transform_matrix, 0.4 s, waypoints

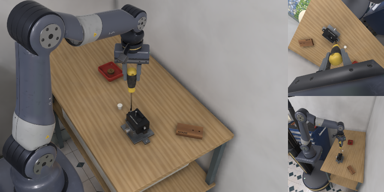R 467 79 240, -1 -2 -100, -78 63 0, 33. Base. Camera -57 -607 997, 46 54 -70, 78 -62 4
matrix: -0.629 -0.777 -0.010 0.467 -0.777 0.629 -0.016 0.079 0.019 -0.003 -1.000 0.240; gripper: 0.033
base: 0.000 0.000 0.000

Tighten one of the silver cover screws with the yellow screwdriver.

matrix: 0.257 -0.966 0.011 0.466 -0.966 -0.257 -0.014 0.079 0.016 -0.007 -1.000 0.239; gripper: 0.023
